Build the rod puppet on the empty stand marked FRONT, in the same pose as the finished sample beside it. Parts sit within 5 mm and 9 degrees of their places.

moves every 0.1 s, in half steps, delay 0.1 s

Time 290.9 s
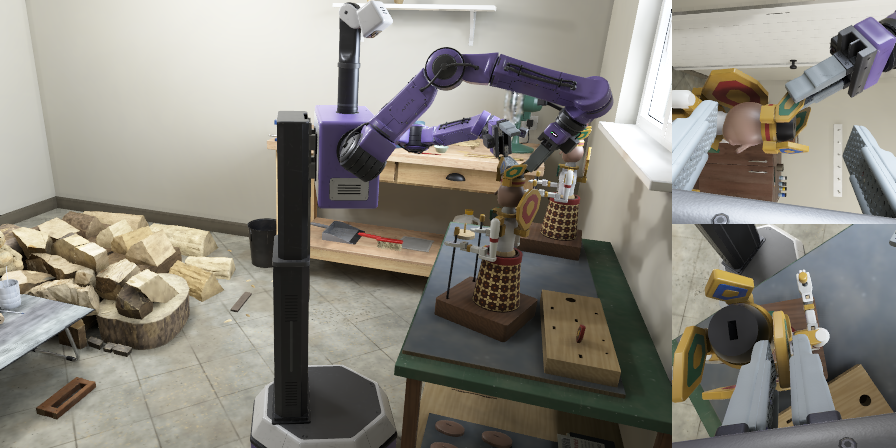C519 R627575580460584536566500575015e569517585 L628572613515516402477404481094e579587736

hold
R508480492 L491498530500500506500
R518460482 L480496562502498514500
R531444470501498497500 L470496606503496533500e457484589
R538446462500492496540 L460496634506492552500e441472607
R545484447502480488540 L455496653510488572500e425460616
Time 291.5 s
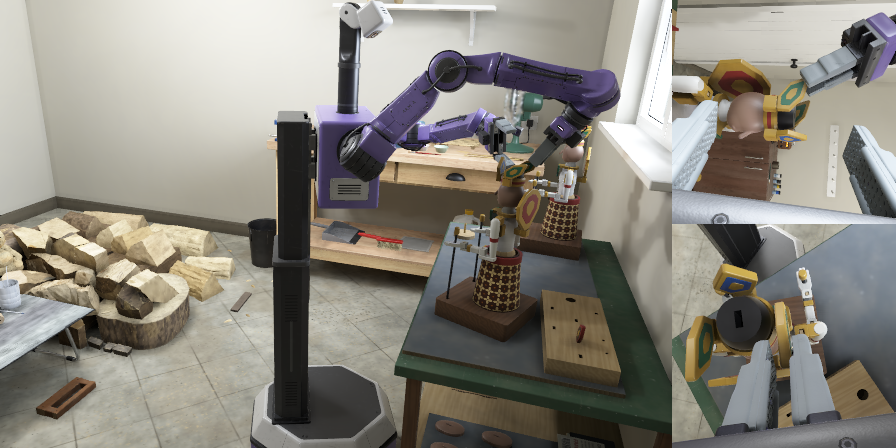C519 R630570578460584536566499575015e571519581 L626572622515518403486403480094e576586744

R548530432503466481540 L452498656513484583500e414450611
R548576422506446472512 L455498653514480592500e409446599
R545604421507430465500 L455498647515476593500e406446582
R541616427505418461500 L456496644517472593500e408450571
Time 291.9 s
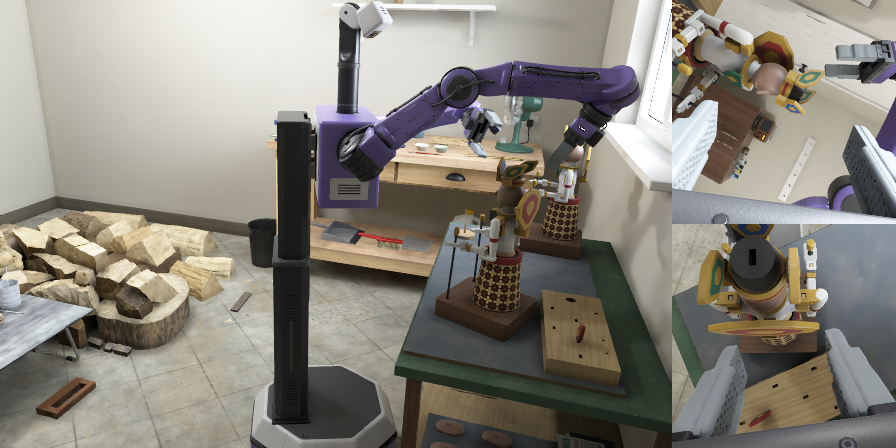C519 R637571567462587530551492586060e577527573 L618571648513530406532409475094e562578764

R537614433504412462500 L455498647518468590500e409456557
R533608439501410465500 L455498651518464590500
R530606442500408468500 L453496658518462586500
R529606445497406471500 L453496658516464576500
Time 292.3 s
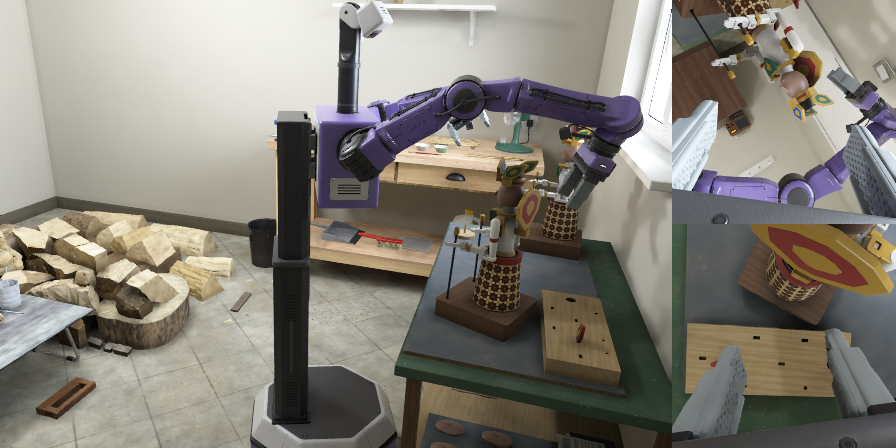C519 R644591555470594516501483599060e579532568 L611571674510546412578442479094e545571775

R529606445494404474500 L455496653515468563500
R529608445492404480500 L461496629510478546500
R529614445490404482500 L471496601508486529500
R529626440488404488500 L482498562504494516500
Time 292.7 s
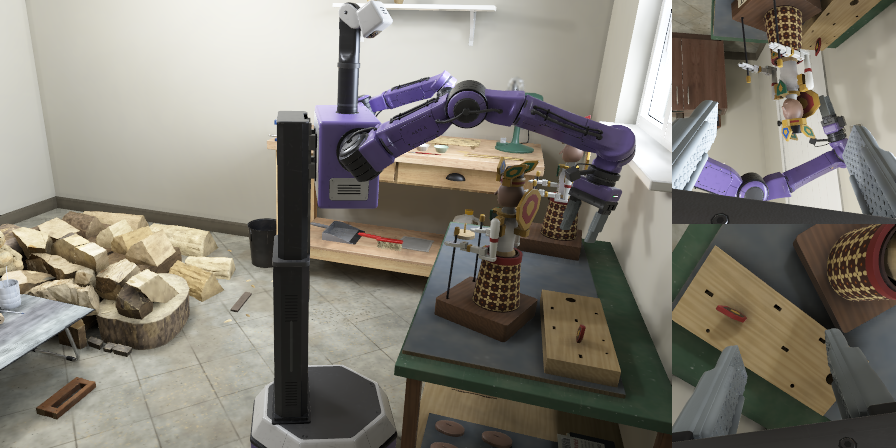C519 R648607546479598501452488587060e580535563 L604570697507556417597475492094e529568781

R527636441487408490500
R521636446487426495500
R514626455490446496500
R507602469495468498500
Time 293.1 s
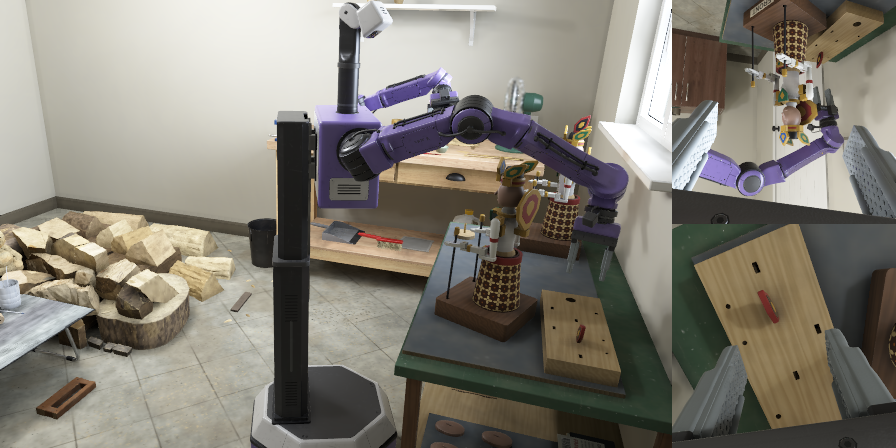C519 R653631535490598485410498544060e583544558 L601570707506558419599485496094e526568782

R501574482
R499544492
hold
R500506500499500498500
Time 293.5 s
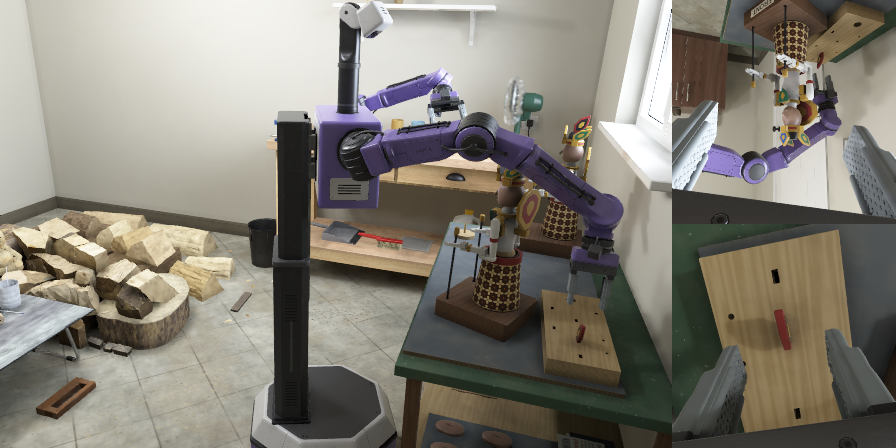C519 R654646531493598481405499532060e585552556 L601570707505559419599485496094e526568782

hold
hold
hold
R498526494500500500464
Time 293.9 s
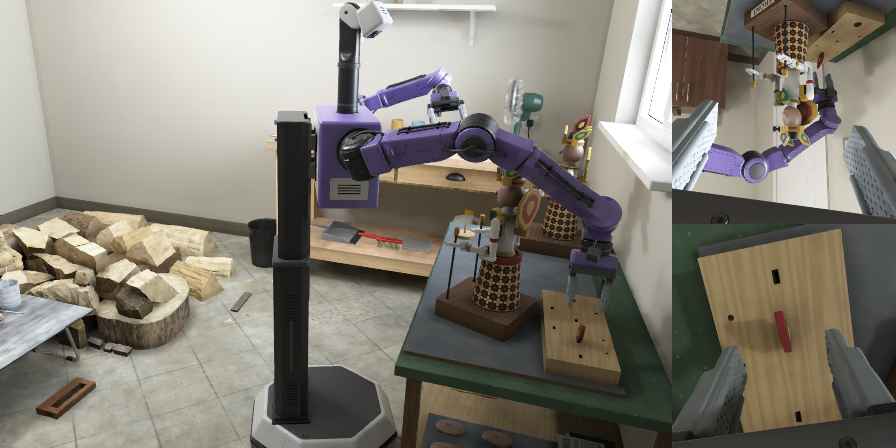C519 R654647531493598481405500532060e585552556 L601570707505559419599485495094e526568782

R497552488499500498500
R496568484
R498562486e512540504
R498550490e510534504
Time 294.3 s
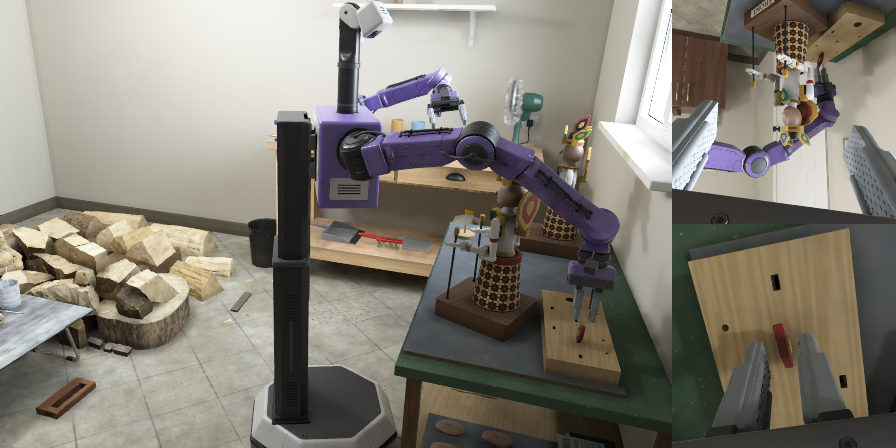C519 R653655529494598481405500532024e586557556 L601570707505559419599485495094e526568782

R498536494
R498520496
hold
hold
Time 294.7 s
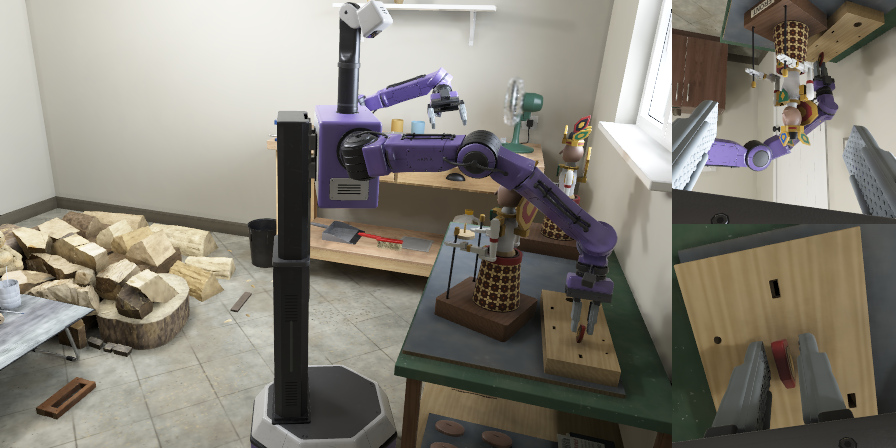C519 R653661528494598481405500532024e587562556 L601570707505559419599485495094e526568782

hold
hold
R500500500500500500476
hold
hold
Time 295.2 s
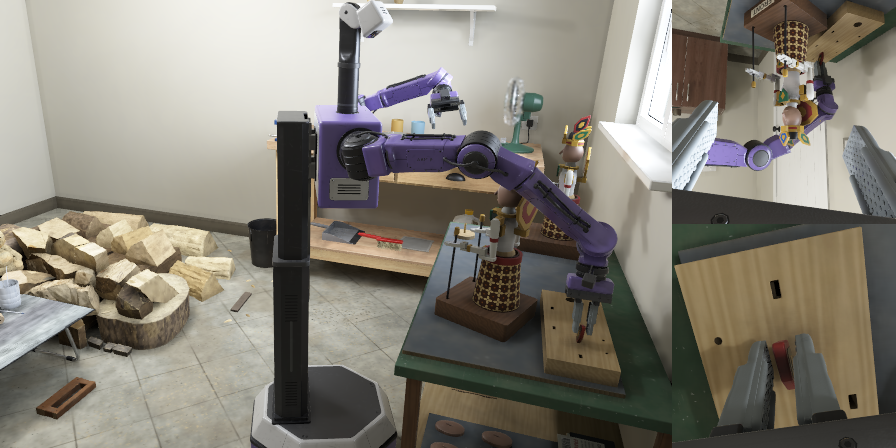C519 R653661527494598481405501532007e587562556 L601570707505559419599485495094e526568782

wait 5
R498502501
hold
hold
hold
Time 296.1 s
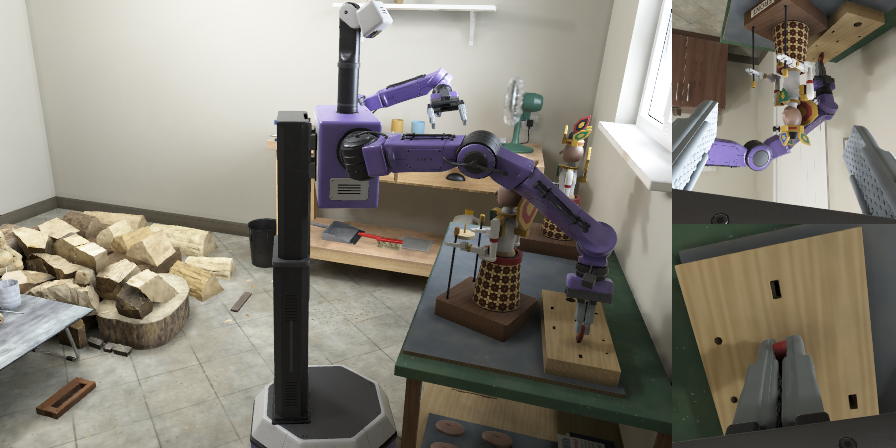C519 R653661527494598480405501532007e587562556 L601570707505559419599485495094e526568782

R500486500 L507500469498502494500
R500466500 L515498433496508486500
R500440500 L525498388493516473500e563500485
R499418503500496500500 L530496360490524456500e580504478
R496394506501484502500 L533496339485532439500e590512471
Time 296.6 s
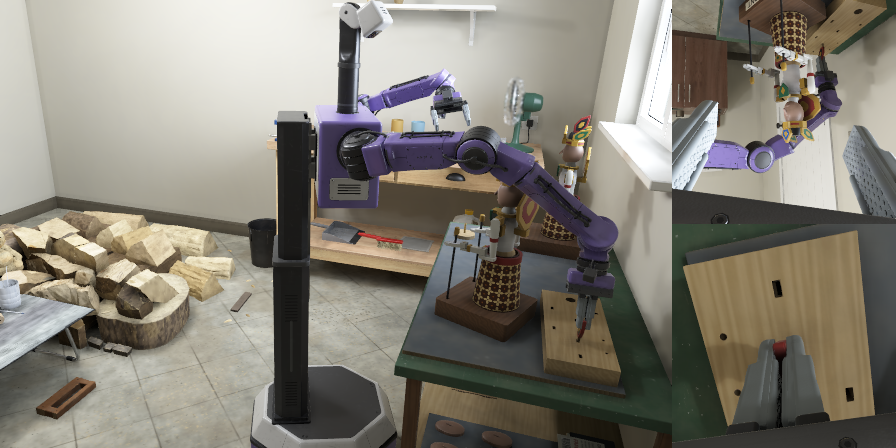C519 R653656528494598480405501531007e587558556 L604570698506557418597478492094e531567780

R493370514503470501500 L536492331482536425500e599518461
R489354520503450501500 L534492332482538414500
R485346526504434500500 L534492336481536408500
R480344530503420501500 L534490341481532406500
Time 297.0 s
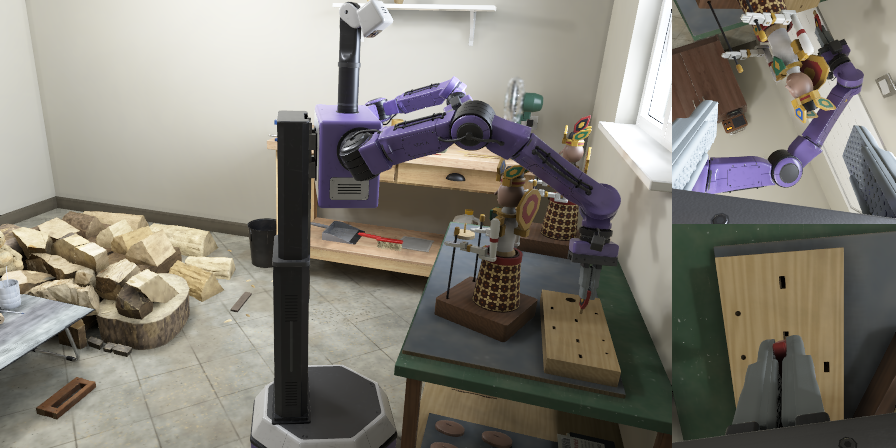C519 R652636529498598481401501516007e580543554 L610569670508546412577441476094e548570774

R480344534500414500500e417410489 L534490341482528404500
R477344538498410501500e415418494 L534490336482524404500
R476346542496410500500 L535492334483520407500
R472346546496418500500 L537492333485516417500e588540379
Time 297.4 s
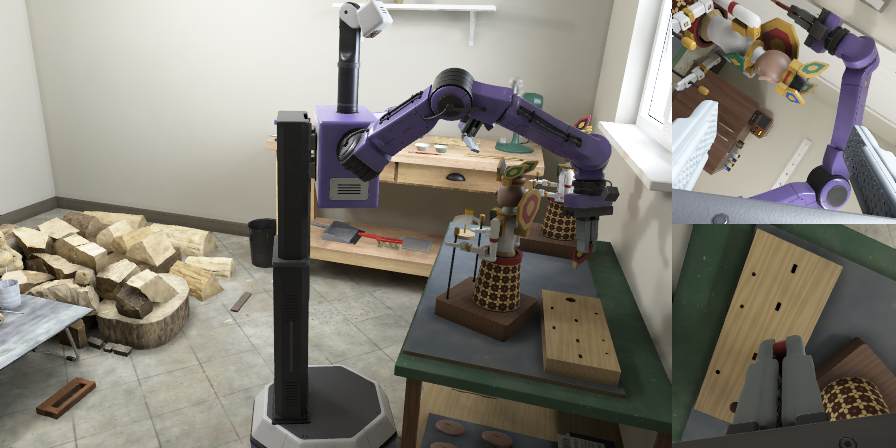C519 R649612534506598482403501474007e566526552 L615568645512532406535410473094e565576761

R468348548495430498500 L535494340489510431500e574536376
R463350552496448500500 L528496365492506449500
R459356558496466500500 L520496396495502467500
R458374561 L512498441497500482500
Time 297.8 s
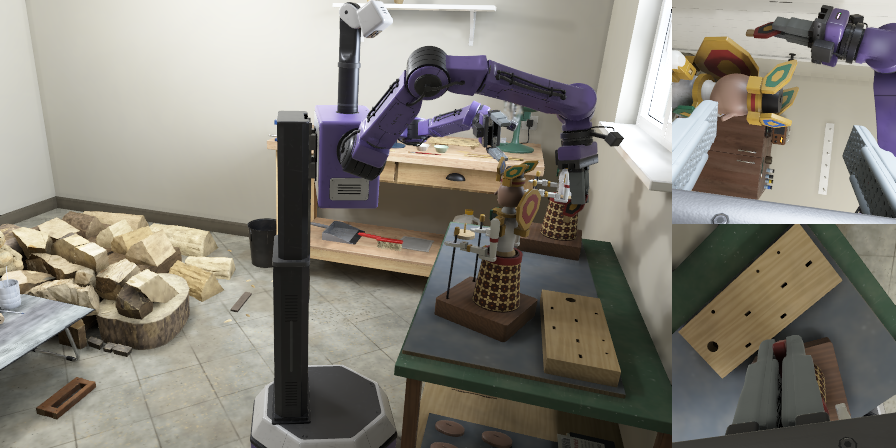C519 R644582543516597484428501431007e552516552 L621567614514518402485403480094e579582740

R461392562499492503500e462486503 L507498475
R460406560e477518460
R451408570e486538434 L502500499
R440410579e491538441
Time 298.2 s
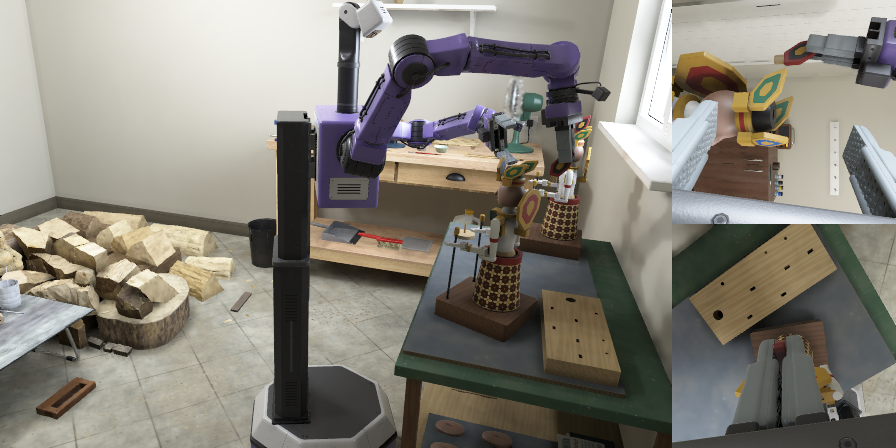C519 R636562554517597484434499425007e544513552 L623566607515515402477404482094e581582734

R431434589502502499500e493530457
R432466591e497526467
R448508573e505530465
R467536546e512538462
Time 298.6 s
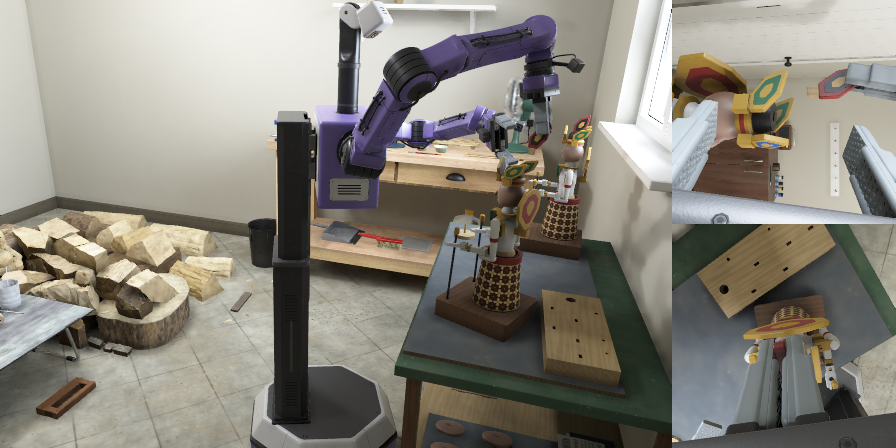C519 R626550568517597485434500425007e542518543 L623566606515515402477404482094e581582734

R486550519e520542464
R496546506e519540468
R498530501
hold
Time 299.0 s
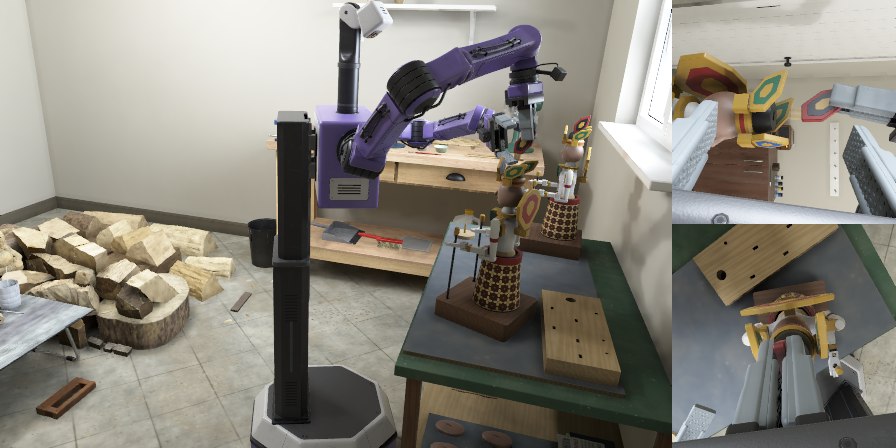C519 R622557574517597485434500425007e545525537 L623567606515515402477404482094e581582734

hold
R499500503
hold
hold
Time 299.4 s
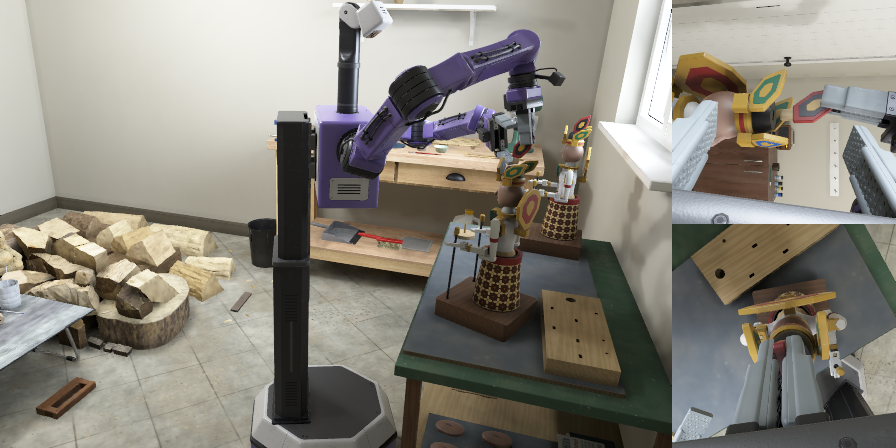C519 R621559574517597485434500425007e545526536 L623566607515515402477404482094e581582734

hold
hold
hold
hold
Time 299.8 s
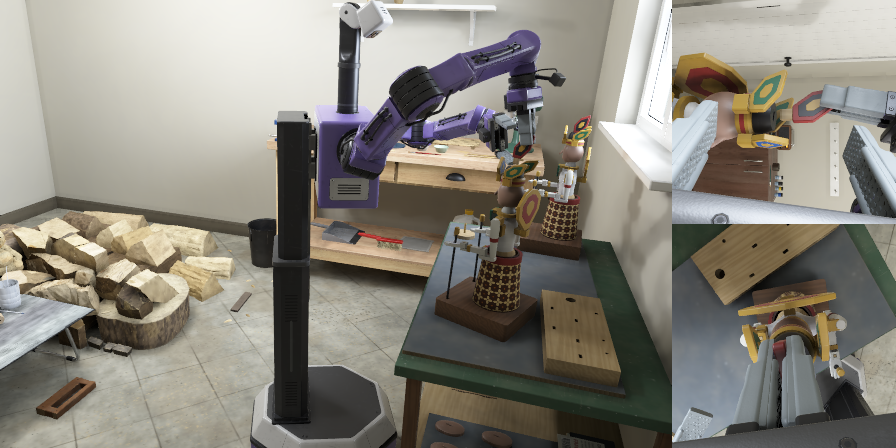C519 R621559574517597485434500425007e545526536 L623566606515515402477404482094e581582734

R498506501497500497500
R496512500496500495500e502514488
R496518500496500495500e504520483
R496520500e506522484
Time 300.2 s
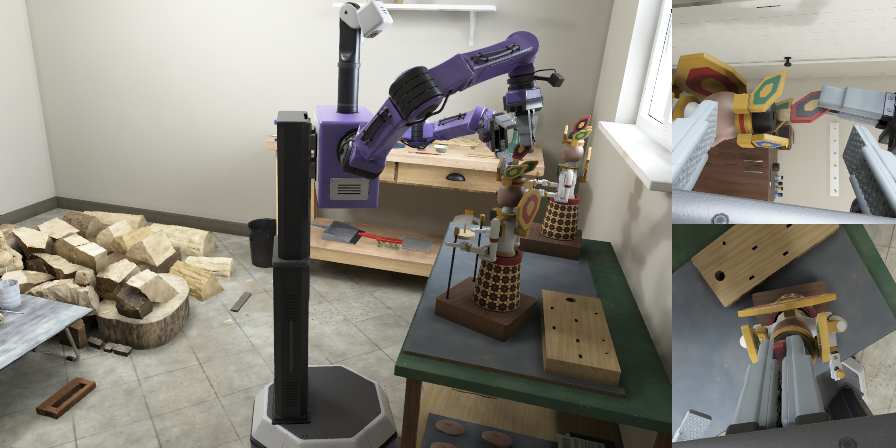C519 R621560574518597484434500425007e545527535 L623566606515515402477404482094e581582734

R498516501e505514491
Re503508497
hold
hold
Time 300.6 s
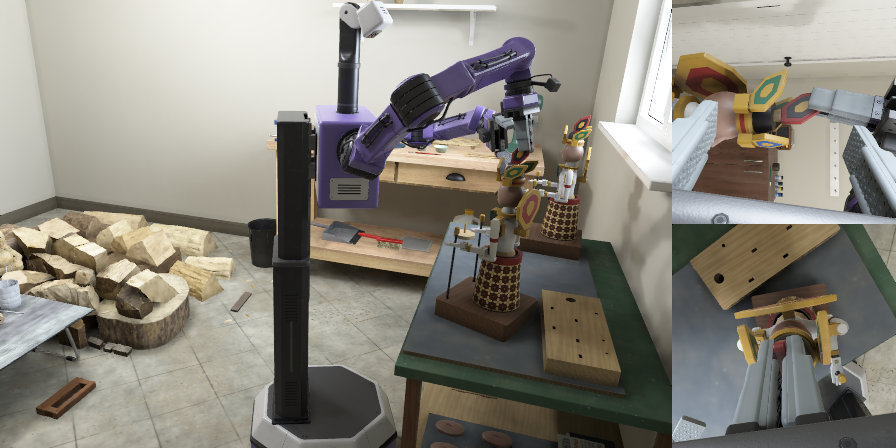C519 R621563574519597483434500425007e546530533 L623567606515515402477404482094e581582734

R500498500
R500500500
R500504500
R500508500e506510493
R500512500e509516490
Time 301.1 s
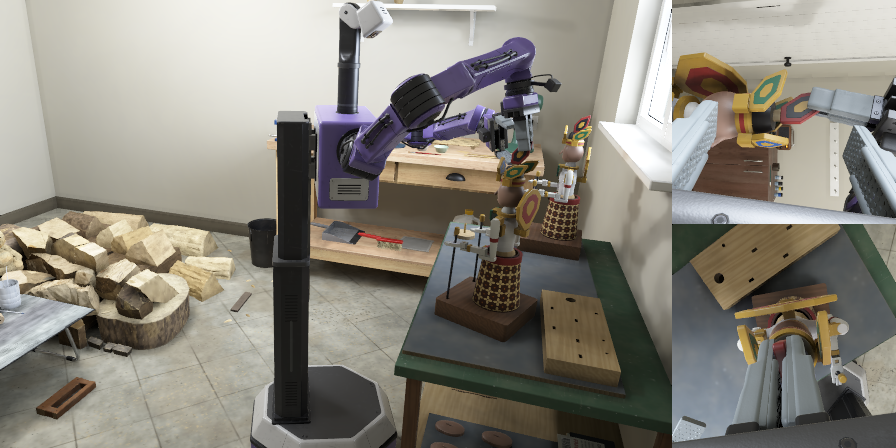C519 R621563574519597483434500425007e546530533 L623566606515515402477404482094e581582734

R500512500e509518490
R500510500
R500504500500502500510
R500500500500502500508
